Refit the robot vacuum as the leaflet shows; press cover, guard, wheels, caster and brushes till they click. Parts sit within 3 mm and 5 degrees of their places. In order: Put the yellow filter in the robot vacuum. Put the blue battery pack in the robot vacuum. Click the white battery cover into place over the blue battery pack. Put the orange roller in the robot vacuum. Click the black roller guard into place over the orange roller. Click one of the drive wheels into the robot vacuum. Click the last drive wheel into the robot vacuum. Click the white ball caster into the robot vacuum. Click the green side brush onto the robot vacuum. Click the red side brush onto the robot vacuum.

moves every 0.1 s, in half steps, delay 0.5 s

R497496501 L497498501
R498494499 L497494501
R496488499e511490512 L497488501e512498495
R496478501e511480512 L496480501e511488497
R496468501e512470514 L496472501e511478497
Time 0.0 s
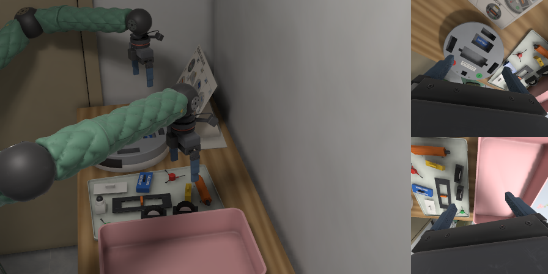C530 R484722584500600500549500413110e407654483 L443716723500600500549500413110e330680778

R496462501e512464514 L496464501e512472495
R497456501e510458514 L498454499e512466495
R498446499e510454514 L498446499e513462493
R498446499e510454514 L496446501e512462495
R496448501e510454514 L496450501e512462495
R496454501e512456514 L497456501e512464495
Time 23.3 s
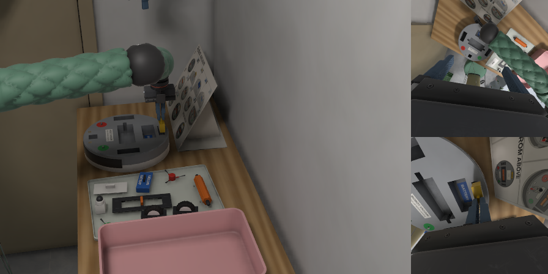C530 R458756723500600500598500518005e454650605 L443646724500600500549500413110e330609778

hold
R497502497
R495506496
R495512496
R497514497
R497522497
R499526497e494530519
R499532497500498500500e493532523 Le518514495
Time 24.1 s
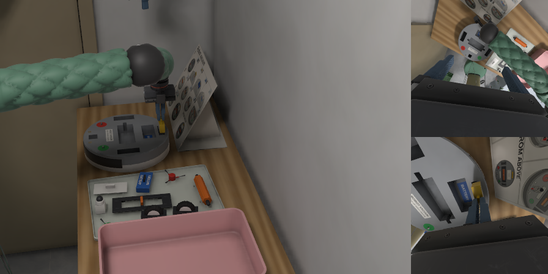C530 R458757723500600500598500518005e454650605 L443646724500600500549500413110e330609778

R498530499
R499524497500500500500
R499516497
R499506497
R499504497
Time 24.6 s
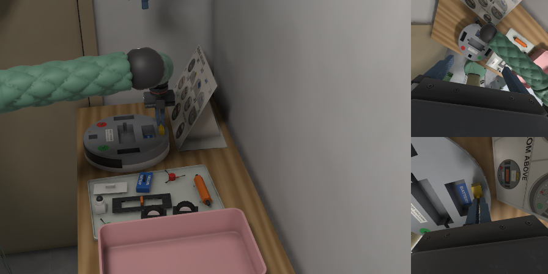C530 R457763723500600500598500518005e454653606 L443646724500600500549500413110e330609778

hold
hold
R499498497
hold
hold
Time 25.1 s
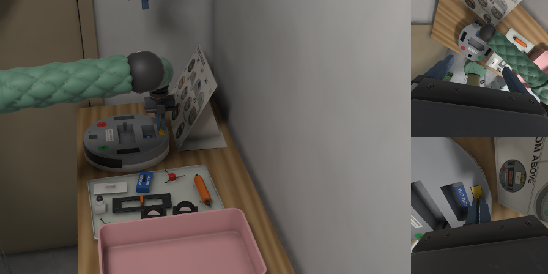C530 R457767723500600500598500518005e454656608 L443646724500600500549500413110e330610778

hold
R499496497
hold
hold
hold
R499496497500500500513
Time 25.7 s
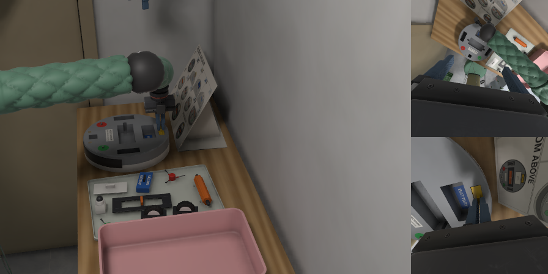C530 R457767723500600500598500518005e454657608 L443646724500600500549500413110e330610778

hold
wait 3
R497486495
R499468491500502500500
R495454469500504500500
R489448436500506500506e514468448
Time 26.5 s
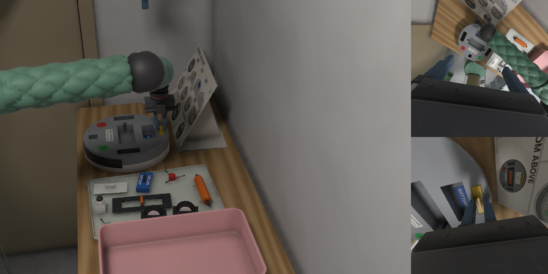C530 R457767723500600500598500518018e454656608 L443646724500600500549500413110e330610778

R485462407500510500500e518470428
R481486395500512500500e518488422
R480508389500512500500e517502419
R482518390500512500500e514508423
R482524392499512502500e511512426
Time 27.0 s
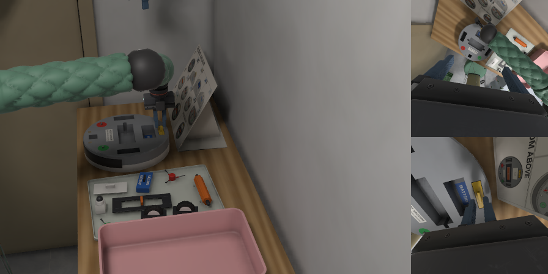C530 R457762720500600500599500517018e455653604 L443646724500600500549500413110e330610778

R480530391499512502500e508512421
R481528395500510500500
R481530395500510500500
R483528402499510502500
R485526415497508501500e500516448
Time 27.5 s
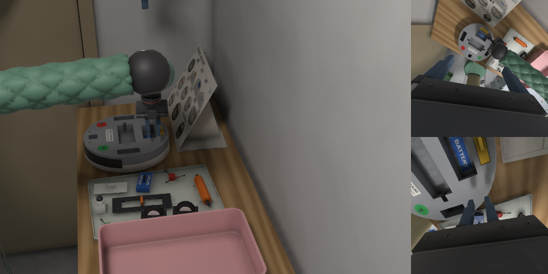C530 R452759694501600500600499507024e460646581 L443646724500600500549500413110e330610778

R488524438498506499500e499514468
R491520462e500516481
R493516481500502500500e501516498
R495504494e501510509
Re501508509
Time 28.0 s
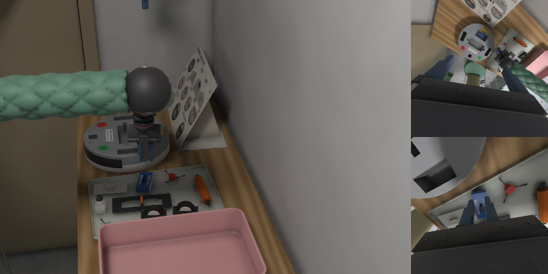C530 R448767666500600501600500497024e461648557 L443646724500600500549500413110e330610778

hold
hold
hold
hold
R497496501
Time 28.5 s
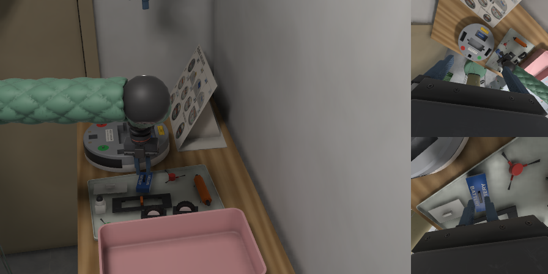C530 R446772656500600500600500493024e460649550 L443646724500600500549500413110e330609778

hold
hold
R497498501
hold
hold
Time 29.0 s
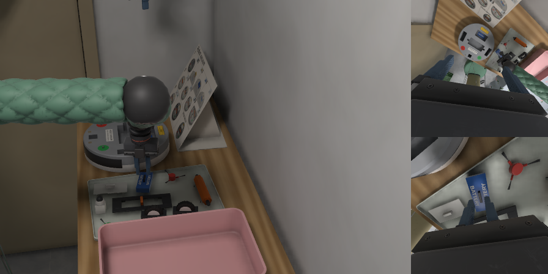C530 R446772656500600500600500493024e460649550 L443646723500600500549500413110e330610778

hold
R500512500
R502526501
R499528502
R499520502e502536507
R498510499e501534504
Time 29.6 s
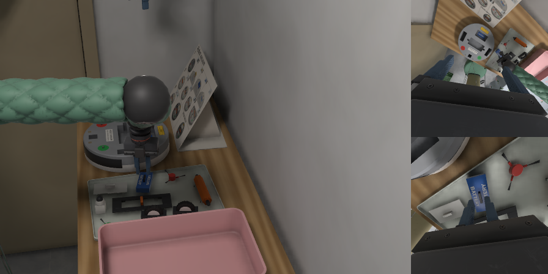C530 R446772657500600500600500494024e460649551 L443646724500600500549500413110e330610778

Re501518504
L496496499
R498496499500500500476
hold
hold
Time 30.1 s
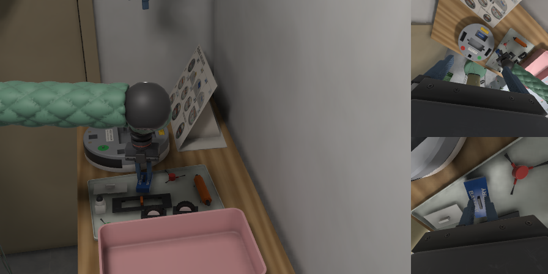C530 R447778657500600500600500493024e461654552 L443646724500600500549500413110e330610778

hold
R498494499
R498478499
R497456501
R498430512500496500500
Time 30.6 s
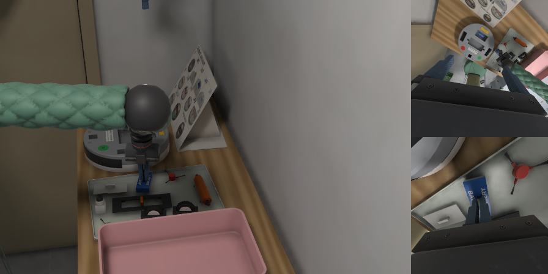C530 R447778657500600500600500494005e461655551 L443646724500600500549500413110e330610778

R498414527500494500500e500464515
R496418551500492500500e501466542
R496434574498492499500e503476570
R494456591498490499500e503490591
R496472597500490500500e500500599
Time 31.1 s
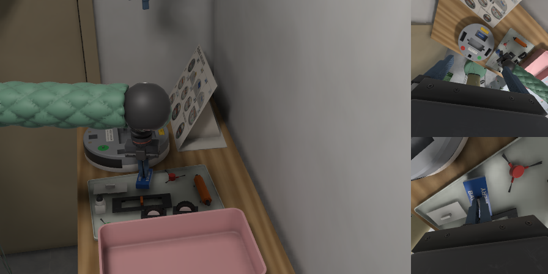C530 R447773657500600500600500494005e461653550 L443646724500600500549500413110e330610778

R498482600502490501500
R498488600503490499500
R496494599501488498500
R495496601501488498500e487522607
R496502599500490500500e483528606
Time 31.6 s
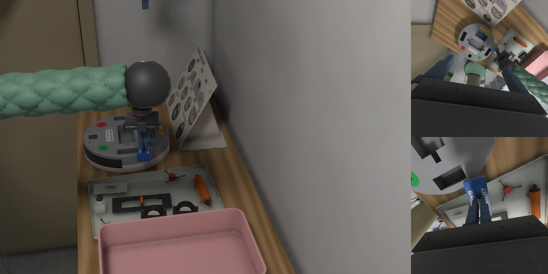C530 R446756675500600499600500502005e461644561 L443646724500600500549500413110e330610778

R497504596500492500500e481536599
R497510583503494499500e481536588
R499512565503494499500
R498514539
R500510521
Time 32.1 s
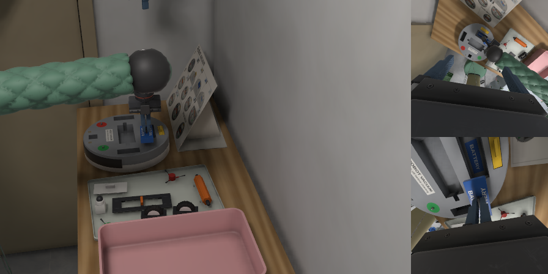C530 R446755702500600500599500512005e459646585 L443646724500600500549500413110e330610778

R498506506
hold
hold
R501496498
hold
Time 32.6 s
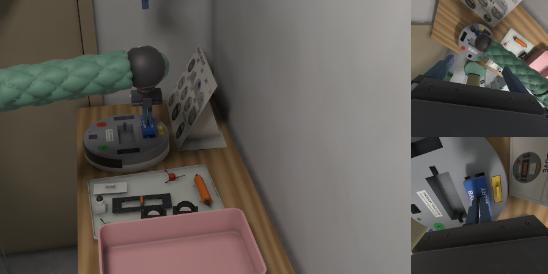C530 R446759720500600500599500517005e455651604 L443646724500600500549500413110e330610778

hold
hold
hold
hold
hold
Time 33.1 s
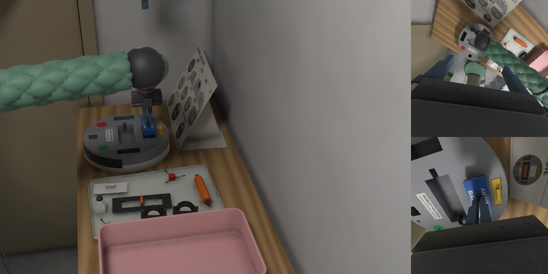C530 R446760721500600500599500517005e454653605 L443646724500600500549500413110e330610778

R500496494
hold
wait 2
R497500495500498500500
R498504493
R497508495500498500500
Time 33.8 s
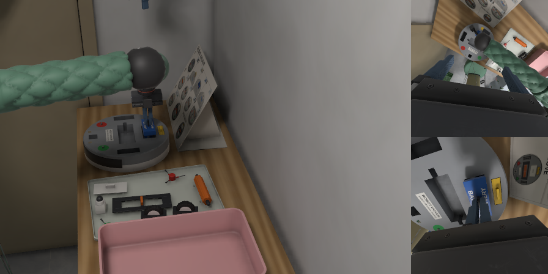C530 R446760721500600500599500517005e454653605 L443646724500600500549500413110e330610778

R499512497
R499520497
R499526497e495528517
R499528497e493530521
R499526497e494534519
R497520497e495532515
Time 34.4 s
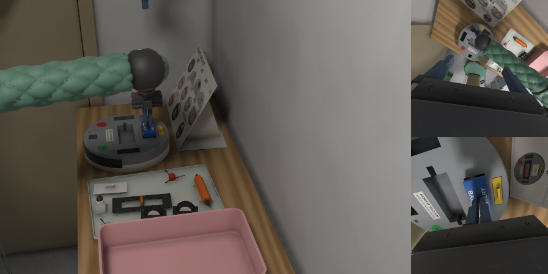C530 R446761720500600500598500518005e455654605 L443646724500600500549500413110e330610778

R497514497e496526513 Le516512497
hold
R499500497
hold
hold
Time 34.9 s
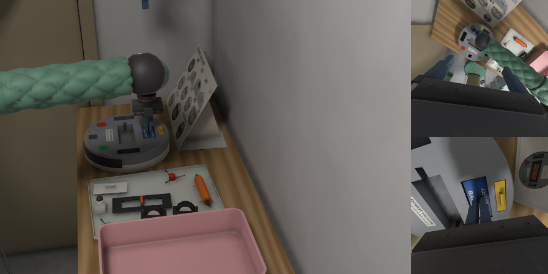C530 R446769721500600500598500518005e454658606 L443646724500600500549500413110e330610778

R499496497
hold
hold
hold
hold
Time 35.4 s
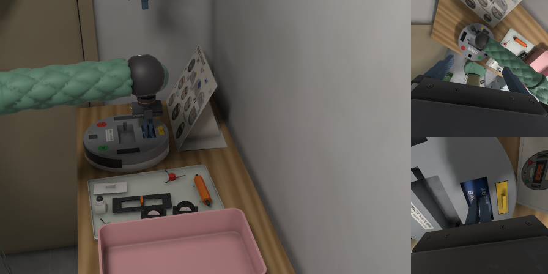C530 R446771720500600500598500518005e454659607 L443646724500600500549500413110e330610778

hold
hold
hold
R499496497500500500512
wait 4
R499486496500498500500
R498466493500494500500
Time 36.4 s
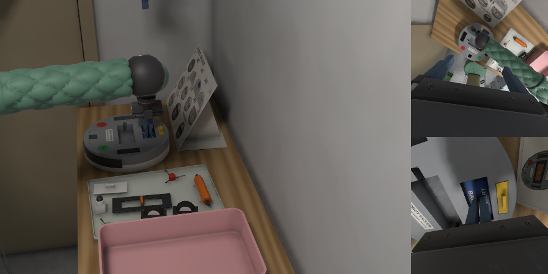C530 R446771720500600500598500518005e454659607 L443646724500600500549500413110e330610778

R493450477500484500500
R482446452500470500509
R475456433500464500500e514474450
R471472426500462500500e512480447
R471488426500460500500e512494449
R474498431500460500500e511504453
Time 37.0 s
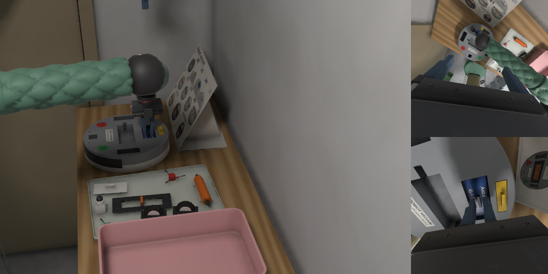C530 R446768720500600500598500520017e454657606 L443646724500600500549500413110e330610778

R475500431499462502500e509506457
R472508430499462502500e508506454
R474506435500462500500
R474508435500462500500
R476506438500462500500
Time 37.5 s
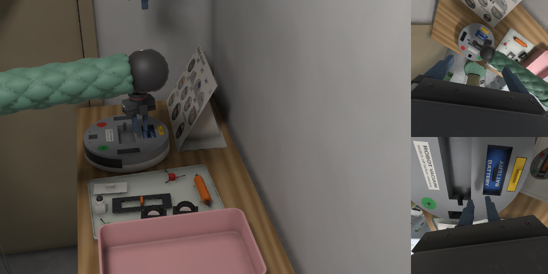C530 R439759704500600500587500550026e458649591 L443646724500600500549500413110e330611778

R476510436500462500500
R474512437498462499500
R474512435498460499500e503504465
R474512435500462500500e501504463
R473514433500462500500e501502463
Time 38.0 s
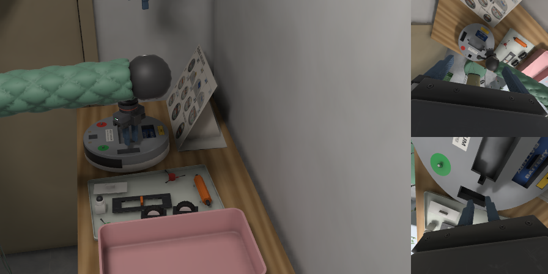C530 R433761689500600500566500575026e460647577 L443646724500600500549500413110e330610778

R472518430500462500500
R472518430500462500500
R472526430499464502500
R475526440499468502500e498544453
R480528456498476499500e500554460
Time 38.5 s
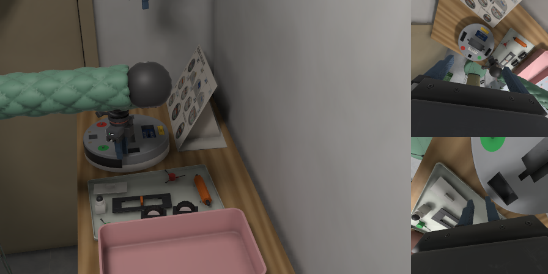C530 R426764670500600500532500595026e461647565 L443646724500600500549500413110e330610778

R489526474498484499500
R495516490500492500500
hold
hold
hold
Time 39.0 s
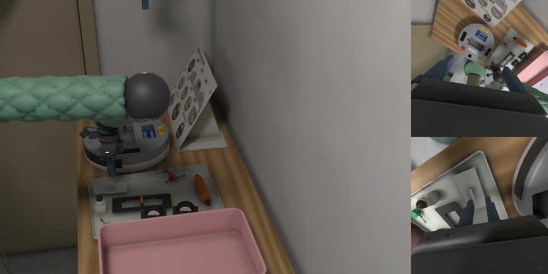C530 R419771652500600500498500600026e461651552 L443646724500600500549500413110e330610778

hold
hold
hold
R497498501
hold
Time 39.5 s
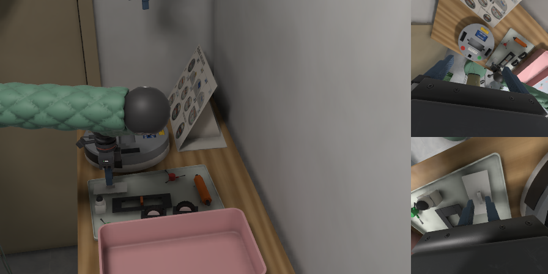C530 R418775649500600500491500600026e461655549 L443646724500600500549500413110e330610778

hold
hold
hold
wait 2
R496514501500498500500
R496528501
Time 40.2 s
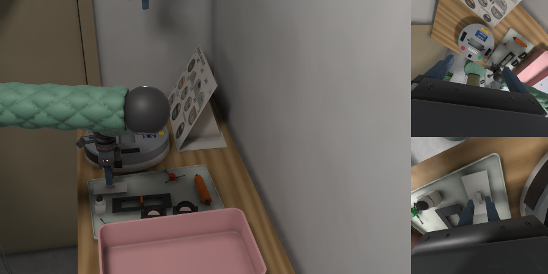C530 R418775649500600500491500600026e461655549 L443646724500600500549500413110e330610778

R496530499
R498522499
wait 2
R498498499501500498474
R498498499
hold
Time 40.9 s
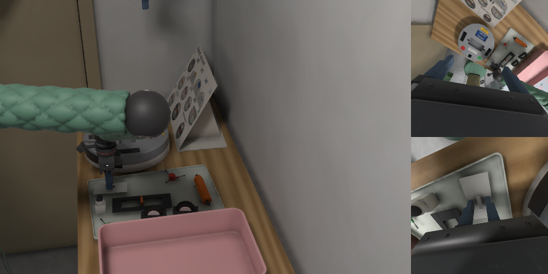C530 R418780649500600500490500600026e461659551 L443646724500600500549500413110e330610778

hold
R497494501
R499476502500506500500
R500454506500514500500
R506436521500524500500e500472506 Le514508494
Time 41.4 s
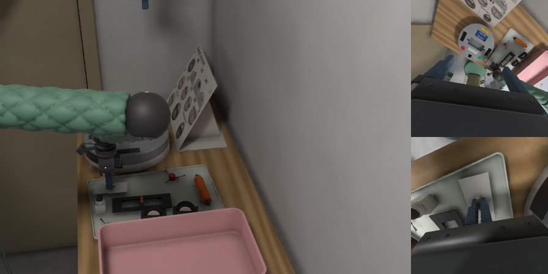C530 R418782649500600500490500600007e461660551 L443646724500600500549500413110e330610778

R513430540500532500500e502470521 Le514510494
R519438554500536500500e502478534
R522452564500540500500
R525464567500540500500
R525472567500538500500
R524476564500538500500
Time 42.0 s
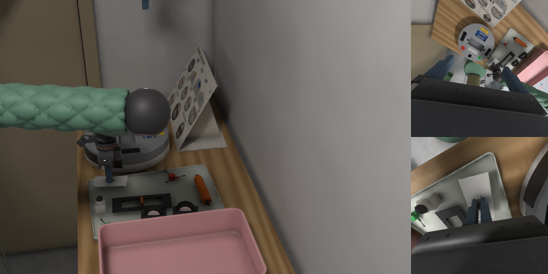C530 R419773651500600500500500600007e461656550 L443646723500600500549500413110e330610778

R522480564500540500500e500506552
R522482564500538500500e500504554
R524484564501538498500e498506560
R524486562501538498500
R522492564500540500500
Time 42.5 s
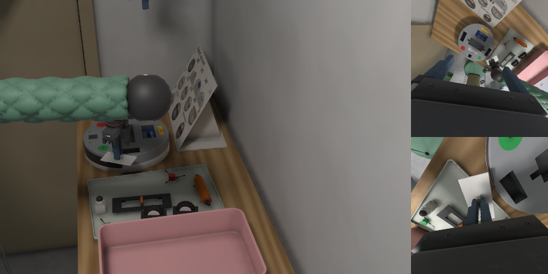C530 R425762668500600500535500594007e461652560 L443646724500600500549500413110e330610778

R523492562500538500500
R526490565503538499500
R525494567503538499500e491512560
R525496567500538500500
R526498571500538500500
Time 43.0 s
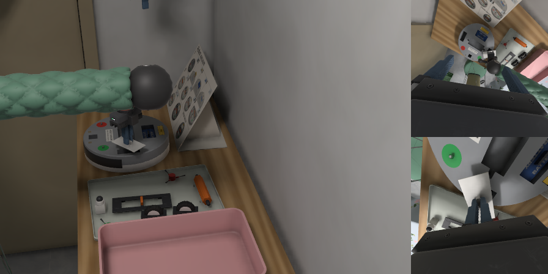C530 R432758685500600500566500575007e461651573 L443646724500600500549500413110e330610778

R527502574501538498500
R526510569501534498500
R522518557501528498500e483530562
R514524534502520501500e487530546
R507520517503514499500e491530529
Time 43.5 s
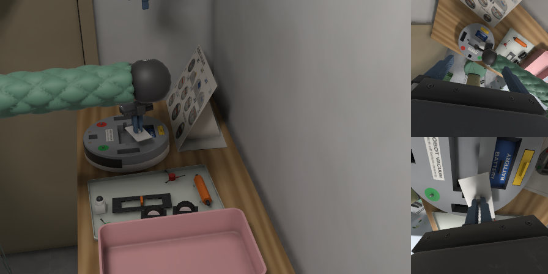C530 R439757703500600500588500547007e459653588 L443646724500600500549500413110e330610778

R503514503e494528519
hold
hold
hold
hold
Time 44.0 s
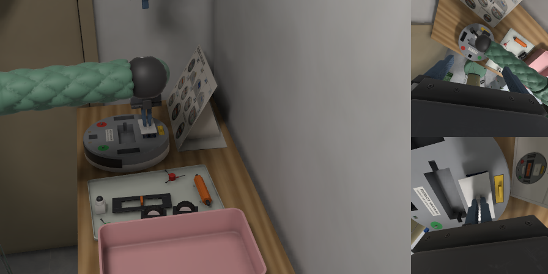C530 R445761720500600500598500520007e455658602 L443646724500600500549500413110e330610778

hold
hold
R499496496
hold
hold
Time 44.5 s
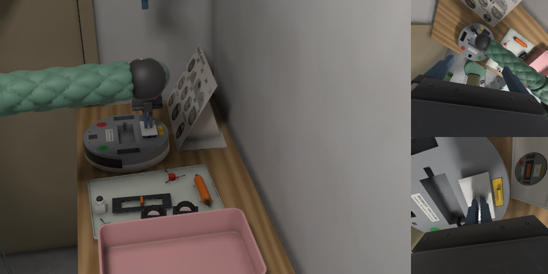C530 R446763720500600500598500518007e455659603 L443646724500600500549500413110e330610778

hold
hold
hold
hold
R498502499
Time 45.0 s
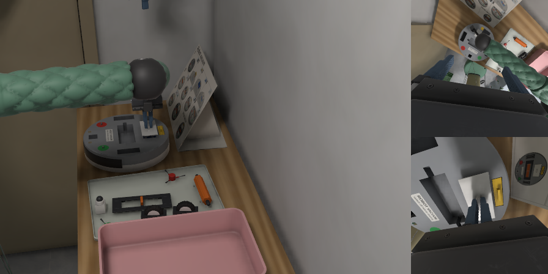C530 R446763720500600500598500518007e455659603 L443646724500600500549500413110e330610778

R496506501
R496510501
R499514497
R499520497
R499524497
R499528497
R499538497
R499540497
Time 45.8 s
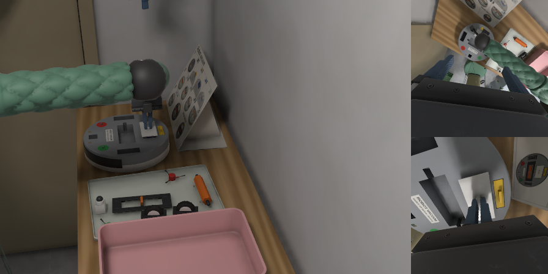C530 R446765721500600500598500518007e455661604 L443646724500600500549500413110e330610778

R499536497
R499516497e497516510
R499496497e499502504
R499492497e499502504
hold
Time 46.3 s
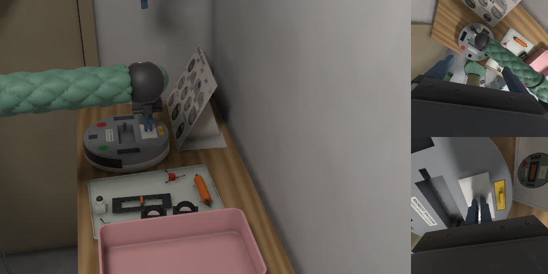C530 R446767721501600500598499518007e455663604 L442646723500600500549500413110e330610778

R499490497
hold
R497494495
hold
hold
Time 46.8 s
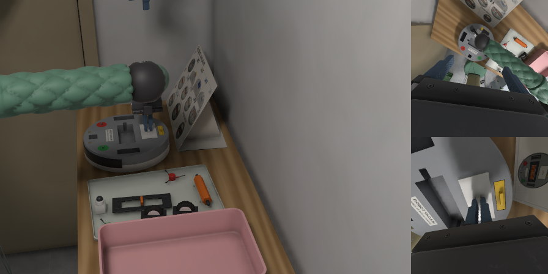C530 R446767721500600500598500518007e455662604 L444647724500600500549500413110e330610778

hold
R497494497500500500513
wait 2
R499498496
hold
R504480495
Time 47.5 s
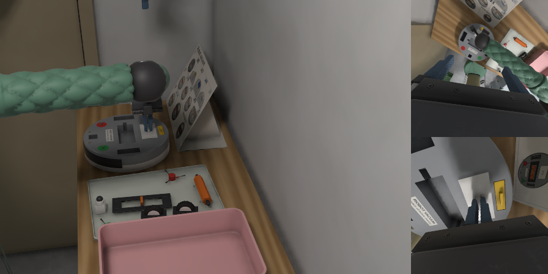C530 R446767721500600500598500518007e455662604 L443646724500600500549500413110e330610778

R507456490
R522446463
R540454433500498500526e517482440
R555468412e518488424
R559486405e516498423
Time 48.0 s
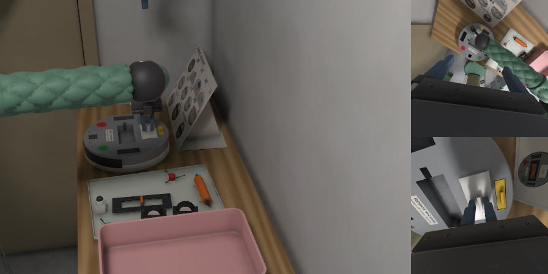C530 R445766721500600500598500518020e455662604 L443646724500600500549500413110e330610778

R559504405499498502500e513510426
R561510406e510512423
R558516409500498500500e507518431
R556518409e505520432
R559516405e502512434
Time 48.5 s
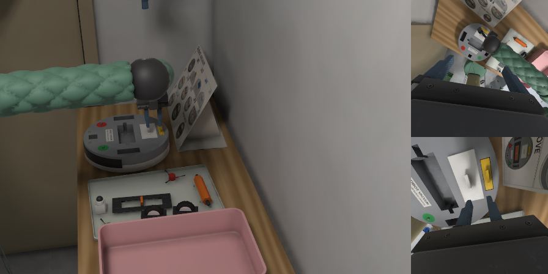C530 R453756709500600500598500519043e459655590 L443646724500600500549500413110e330610778

R555524406500498500500
R556522409
R555524411498498499500e497520444
R558524409e495516448
R555522412e494520452 Le516514495
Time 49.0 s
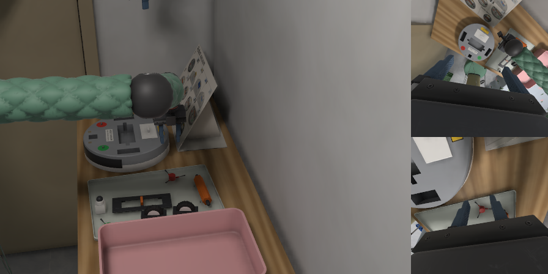C530 R468759687500600500598500520046e461655567 L443646724500600500549500413110e330610778

R551522419500498500500e493520456
R542520434
R528520450
R515518471
R506508487
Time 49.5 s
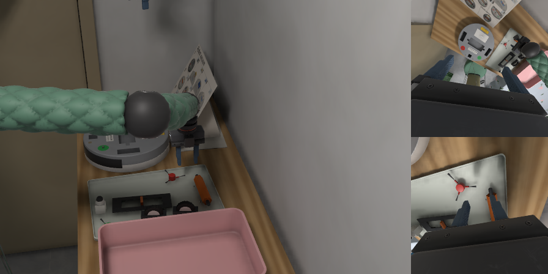C530 R485767660500600500598500522046e460658547 L443646723500600500549500413110e330611778

R501500496
hold
hold
hold
hold
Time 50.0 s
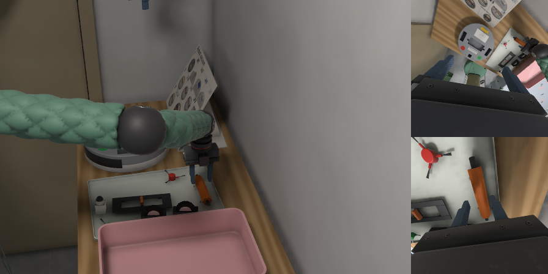C530 R496773644499600500597501523046e458661535 L443646723500600500549500413110e330610779

R497496503
R494496505
hold
hold
hold
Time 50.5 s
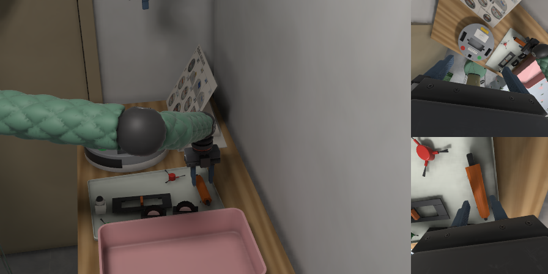C530 R496773643500600500597500522046e458661535 L443646723500600500549500413110e330610779

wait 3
R497508501
R499520504
R499528504
R499528502
R498524499
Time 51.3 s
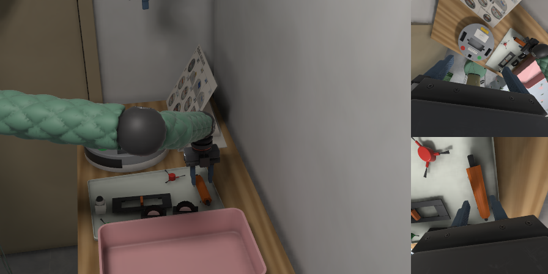C530 R496773643500600500597500523046e458661535 L443646723500600500549500413110e330610779

R498514499
R498504499
hold
R497498501501498498460
R497498501501498498460
